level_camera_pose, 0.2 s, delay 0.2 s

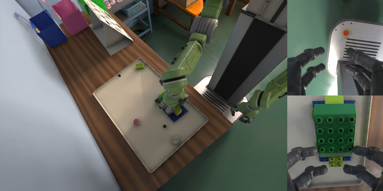R 35 684 269, 2 100 2, 80 -3 60, 57, tips 19 -36 130, 18 37 130, -18 22 128, -18 -22 127. L 436 957 281, 0 100 0, -72 0 70, 40, tips 18 28 146, 18 -28 146, -18 -28 146, -18 28 146. Base. Camera 1516, -15 89 43, 99 17 0
R509671317502600502580497560057t500500500i500500500m500500500r500500500 L609739320500600500428500570040t500500500i500500500m500500500r500500500 B500500500

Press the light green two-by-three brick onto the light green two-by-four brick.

R504667321502600502576497565029t500515500i500484500m500499503r500501503 Li500499500m500499500r500501500
